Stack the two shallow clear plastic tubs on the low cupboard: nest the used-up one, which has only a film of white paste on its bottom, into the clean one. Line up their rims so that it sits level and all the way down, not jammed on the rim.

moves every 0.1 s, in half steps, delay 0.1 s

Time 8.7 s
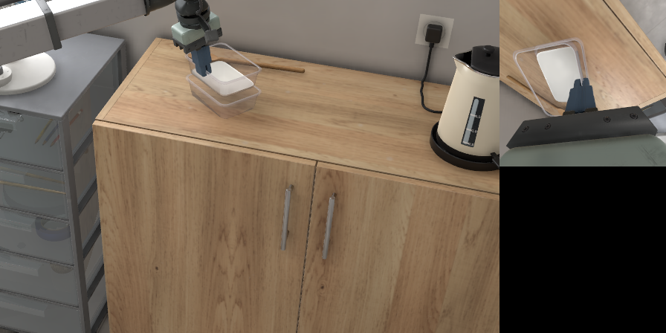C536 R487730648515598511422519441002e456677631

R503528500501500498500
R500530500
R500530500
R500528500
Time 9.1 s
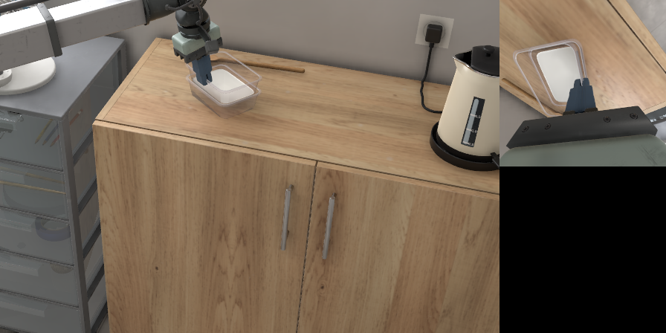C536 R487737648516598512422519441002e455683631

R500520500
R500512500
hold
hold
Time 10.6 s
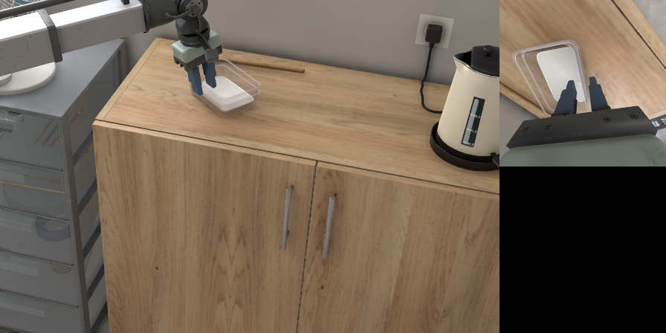C536 R487738648516598512422520441026e455685630

R495446496500500500540
R494424495500500500540
R494414495500500500540
R497418498500500500540
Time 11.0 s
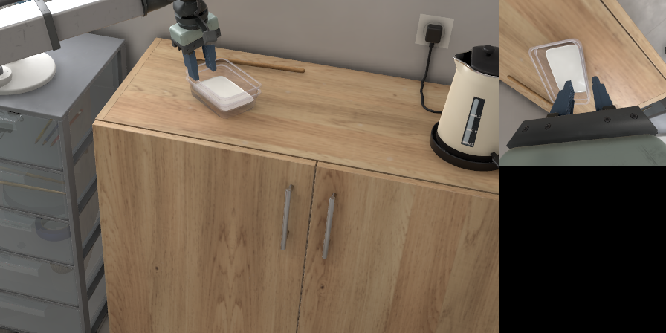C536 R485722647516598512422520441049e454672630

R498434499500500500540
R500460500499500502540
R500482500
R500494500500500500500
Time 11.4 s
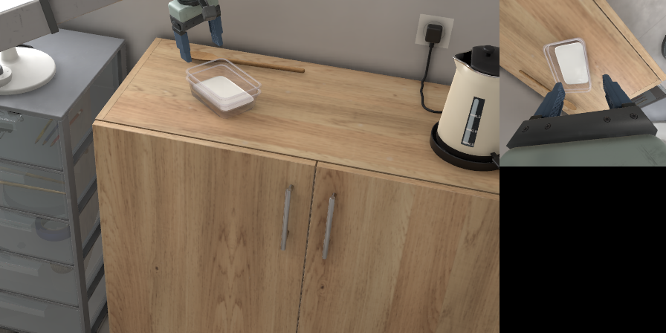C536 R485714647515598511422519441085e455663630

hold
hold
hold
hold
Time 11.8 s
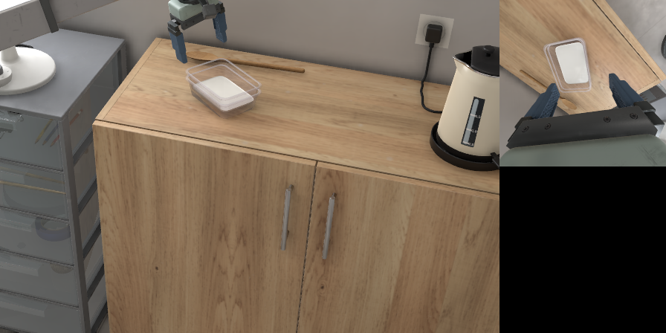C536 R485714647516598512422519441094e454663630

hold
hold
hold
hold
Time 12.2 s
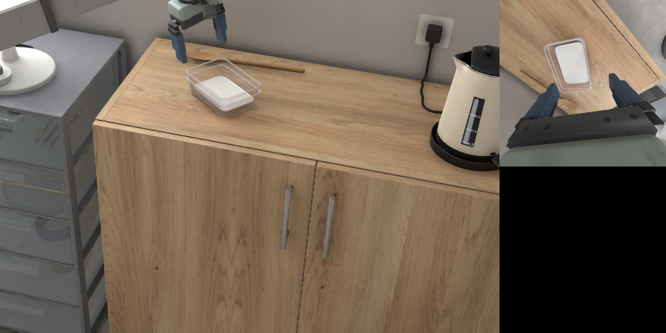C536 R485714647516598512422519441094e454663630

hold
hold
hold
hold
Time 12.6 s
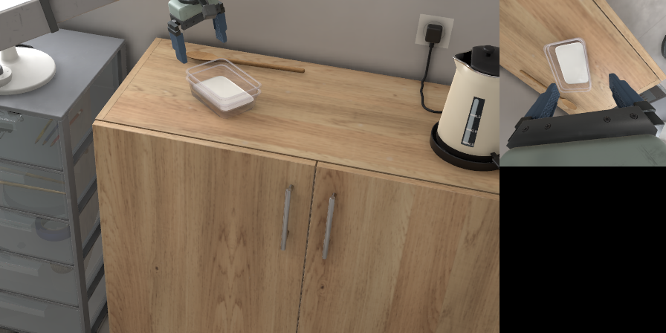C536 R485714647516598511422519441094e454663630

done
